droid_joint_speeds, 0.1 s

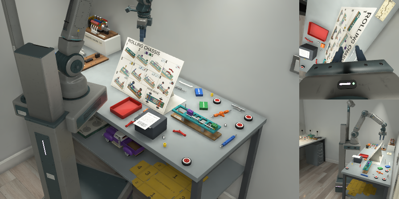R joints 20 17 -6 104 5 61 50, 483 -184 312, -1 5 -100, 98 21 0, 39. Torso joints 580. Base. Camera -1134 -937 1134, 75 33 -57, 40 -91 0

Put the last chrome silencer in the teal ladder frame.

[-0.01, 0.01, 0.00, -0.01, -0.01, 0.00, 0.02, 0.64, 0.000, 0.195, -0.003, -0.41]
